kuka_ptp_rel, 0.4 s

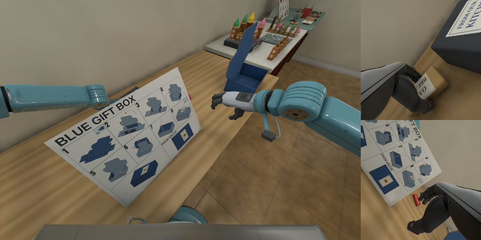R joints 54 59 -45 132 55 -56 6, 482 -161 954, 36 6 -93, 54 80 26, 60, tips 15 9 124, 21 84 125, 4 84 125. L joints 103 47 -122 91 49 -69 100, 579 379 817, -7 12 -99, -76 -65 -3, 57, tips 15 -11 124, 21 -82 125, 4 -84 125. Torso joints 253. Base. Head 0 52. Camera 166 0 1300, 62 0 -78, 0 -100 0

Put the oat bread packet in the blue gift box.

R: GRIP(59.7)
L: GRIP(39.6)
L: SET_thumb({thumb_x 0.2, thumb_y -1.5, thumb_z -0.1})
L: SET_index({index_x 0.0, index_y 6.5, index_z 0.1})
L: SET_middle({middle_x -0.2, middle_y -1.9, middle_z -0.3})
